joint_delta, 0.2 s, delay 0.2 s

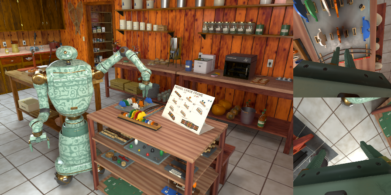R joints 6 -1 11 107 136 124 125, 372 -295 617, 0 0 -100, 0 100 0, 110. L joints -8 136 -32 91 -51 66 138, 364 596 936, -12 -2 -99, -6 100 -1, 16. Torso joints 240. Base. Camera 2041 -100 1569, -87 37 -34, 39 92 0

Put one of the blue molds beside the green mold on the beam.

R500500500501500500500500 L427451429340524673479500 B500500500
